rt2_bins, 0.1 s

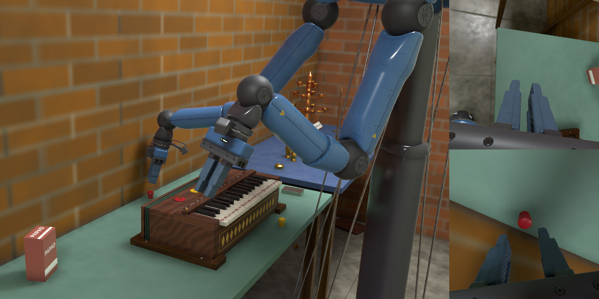R 565 -484 78, 24 -2 -97, 6 100 0, 39. L 576 305 321, 46 8 -88, 58 -78 23, 15. Base. Camera 832 1236 677, -29 -92 -27, -96 29 4

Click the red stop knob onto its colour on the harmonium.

0 128 128 126 128 128 128 150 128 128 128 128 128 128 216 128 128 128
